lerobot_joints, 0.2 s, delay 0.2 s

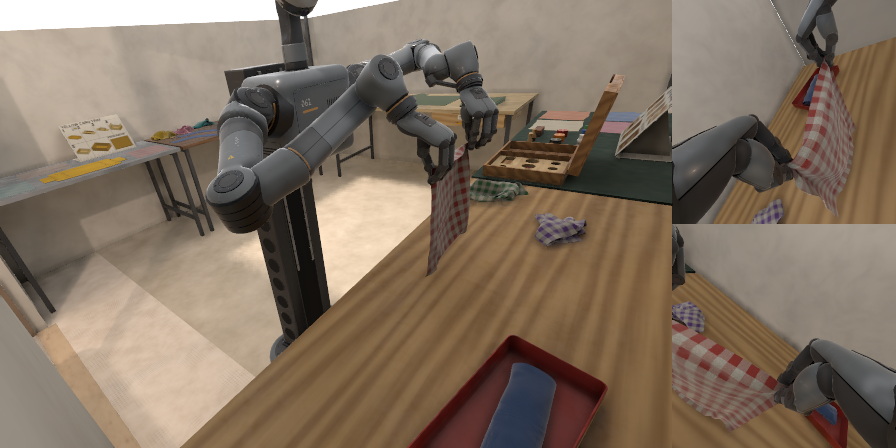R joints 47 54 -40 140 46 -98 74, 481 -76 1118, 0 8 -100, 100 7 1, 0, tips 17 41 123, 24 51 125, 6 48 125, -13 48 121. L joints 53 96 -45 141 85 -51 28, 477 166 1115, 0 0 -100, -78 62 0, 0, tips 15 -40 123, 24 -51 125, 6 -52 125, -13 -48 121. Torso joints 706. Base. Camera 749 -716 1379, -58 66 -47, 78 61 -11
{"right_j1.pos": 46.9, "right_j2.pos": 54.3, "right_j3.pos": -40.2, "right_j4.pos": 140.3, "right_j5.pos": 45.8, "right_j6.pos": -97.8, "right_j7.pos": 74.2, "right_grip.pos": 0, "right_thumb_x.pos": 16.6, "right_thumb_y.pos": 40.8, "right_thumb_z.pos": 123.4, "right_index_x.pos": 23.8, "right_index_y.pos": 51.0, "right_index_z.pos": 125.1, "right_middle_x.pos": 5.6, "right_middle_y.pos": 48.0, "right_middle_z.pos": 124.8, "right_ring_x.pos": -12.6, "right_ring_y.pos": 47.9, "right_ring_z.pos": 121.3, "left_j1.pos": 52.7, "left_j2.pos": 96.2, "left_j3.pos": -44.8, "left_j4.pos": 141.1, "left_j5.pos": 84.7, "left_j6.pos": -51.4, "left_j7.pos": 27.7, "left_grip.pos": 0, "left_thumb_x.pos": 14.9, "left_thumb_y.pos": -40.0, "left_thumb_z.pos": 123.5, "left_index_x.pos": 23.8, "left_index_y.pos": -51.5, "left_index_z.pos": 125.2, "left_middle_x.pos": 5.6, "left_middle_y.pos": -51.8, "left_middle_z.pos": 125.0, "left_ring_x.pos": -12.6, "left_ring_y.pos": -48.0, "left_ring_z.pos": 121.2, "t1.pos": 705.9, "forward.pos": 0.0, "left.pos": 0.0, "turn_left.pos": 0.0}

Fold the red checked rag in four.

{"right_j1.pos": 44.7, "right_j2.pos": 55.1, "right_j3.pos": -41.4, "right_j4.pos": 142.9, "right_j5.pos": 43.5, "right_j6.pos": -97.6, "right_j7.pos": 75.5, "right_grip.pos": 0, "right_thumb_x.pos": 20.5, "right_thumb_y.pos": 66.4, "right_thumb_z.pos": 112.0, "right_index_x.pos": 22.8, "right_index_y.pos": 34.0, "right_index_z.pos": 117.0, "right_middle_x.pos": 5.6, "right_middle_y.pos": 39.4, "right_middle_z.pos": 120.0, "right_ring_x.pos": -13.0, "right_ring_y.pos": 47.8, "right_ring_z.pos": 121.3, "left_j1.pos": 40.6, "left_j2.pos": 95.4, "left_j3.pos": -34.7, "left_j4.pos": 143.8, "left_j5.pos": 80.2, "left_j6.pos": -52.4, "left_j7.pos": 31.5, "left_grip.pos": 0, "left_thumb_x.pos": 20.5, "left_thumb_y.pos": -65.8, "left_thumb_z.pos": 112.1, "left_index_x.pos": 22.4, "left_index_y.pos": -34.3, "left_index_z.pos": 117.8, "left_middle_x.pos": 5.6, "left_middle_y.pos": -43.8, "left_middle_z.pos": 120.8, "left_ring_x.pos": -13.2, "left_ring_y.pos": -47.9, "left_ring_z.pos": 121.2, "t1.pos": 705.1, "forward.pos": 0.0, "left.pos": 0.0, "turn_left.pos": 0.0}
